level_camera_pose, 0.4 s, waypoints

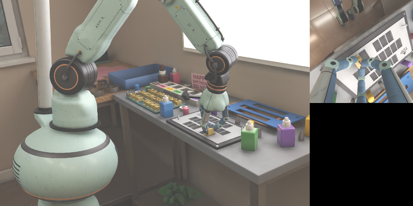R 140 431 1012, -15 94 30, 55 -18 82, 16, tips 0 -20 146, 7 4 142, -17 10 146. Base. Camera 471, -3 31 95, 100 9 0
R535608503485594530555482582016t500500500i500500500m500500500 B500500500

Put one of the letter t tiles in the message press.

R536608502480589541556476579001t500508497m508489495
